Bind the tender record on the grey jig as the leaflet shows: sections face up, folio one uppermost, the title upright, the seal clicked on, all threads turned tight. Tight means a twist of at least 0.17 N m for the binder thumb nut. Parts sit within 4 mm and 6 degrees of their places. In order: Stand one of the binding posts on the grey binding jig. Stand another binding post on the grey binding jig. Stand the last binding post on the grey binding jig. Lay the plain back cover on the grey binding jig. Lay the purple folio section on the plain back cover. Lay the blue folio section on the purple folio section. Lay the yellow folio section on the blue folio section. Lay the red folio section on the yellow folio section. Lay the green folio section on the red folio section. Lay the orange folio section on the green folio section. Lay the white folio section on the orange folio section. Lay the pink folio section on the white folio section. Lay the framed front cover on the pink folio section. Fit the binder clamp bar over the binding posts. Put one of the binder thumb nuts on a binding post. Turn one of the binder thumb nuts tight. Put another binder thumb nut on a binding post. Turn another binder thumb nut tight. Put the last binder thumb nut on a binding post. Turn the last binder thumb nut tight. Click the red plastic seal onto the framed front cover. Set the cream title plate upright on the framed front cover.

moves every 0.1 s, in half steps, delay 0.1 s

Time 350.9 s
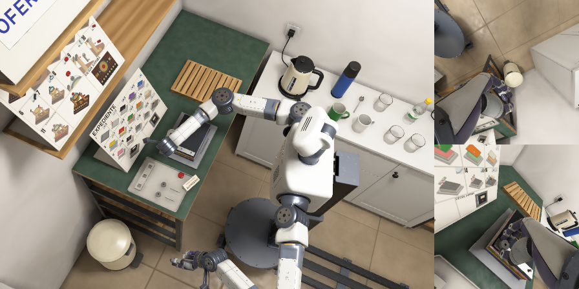C562 R480898454502600504520496598017t516531623i524563625m506562624r490543556l478542551e537834477 L491881311407531519469405504010t515466624i524441625m507440625r490460566l479461559e581810254

R500498500500476500500t500498500i500501500m500502500
R500498500500438500500t500496500i500503500m500504500e513478545
R503498501500404500500t500496500i500504500m500505500
R503498501500390500500
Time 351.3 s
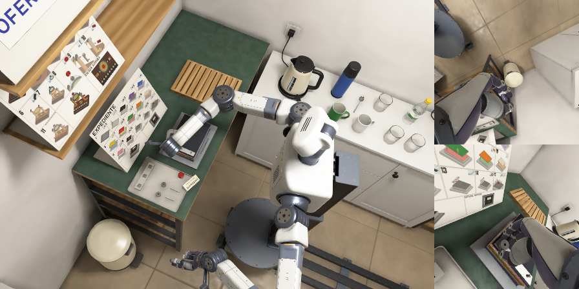C562 R480897453501600504488496599023t516528624i524565625m506566625r490543556l478542551e540830486 L491881311407531519469405504010t515466624i524441625m507440625r490460566l479461559e581810254

R503500501500386500500t500497500i500503500m500502500r500499502l500499501e545466587
R503500501499386498500t499498500m500502500r500499504l500499503
R503500501499384498500i499502500r500497505l501497504e559464584
R503500501500384500500t499499500r500499506l501499505
